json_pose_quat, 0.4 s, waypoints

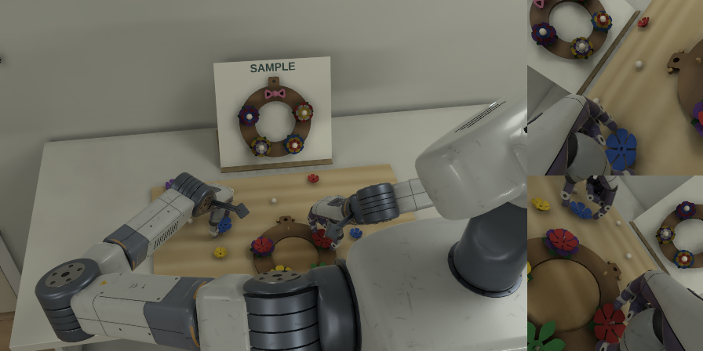R 469 32 39, 0 0 -100, 86 50 0, 28, tips 15 16 124, 15 74 125, 6 44 71, -10 40 63, -21 40 57. L 557 256 25, 1 0 -100, -87 49 0, 36, tips 15 -11 125, 15 -81 126, 6 -43 74, -10 -40 66, -21 -39 59. Base. Camera -257 317 1006, 69 -13 -71, -16 -99 3
{"right": {"position": [0.469, 0.032, 0.039], "rotation": [0.000, -0.498, -0.867, -0.002], "gripper": 0.028, "thumb": [0.015, 0.016, 0.124], "index": [0.015, 0.074, 0.125], "middle": [0.006, 0.044, 0.071], "ring": [-0.010, 0.040, 0.063], "little": [-0.021, 0.040, 0.057]}, "left": {"position": [0.557, 0.256, 0.025], "rotation": [0.002, -0.506, 0.863, -0.001], "gripper": 0.036, "thumb": [0.015, -0.011, 0.125], "index": [0.015, -0.081, 0.126], "middle": [0.006, -0.043, 0.074], "ring": [-0.010, -0.040, 0.066], "little": [-0.021, -0.039, 0.059]}, "base": [0.000, 0.000, 0.000]}

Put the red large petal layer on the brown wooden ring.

{"right": {"position": [0.469, 0.032, 0.040], "gripper": 0.034, "thumb": [0.015, 0.012, 0.124], "index": [0.015, 0.079, 0.125], "middle": [0.006, 0.044, 0.072], "ring": [-0.010, 0.040, 0.064], "little": [-0.021, 0.039, 0.057]}, "left": {"rotation": [0.003, -0.506, 0.862, -0.002], "gripper": 0.025, "thumb": [0.015, -0.019, 0.125], "index": [0.015, -0.073, 0.126]}}
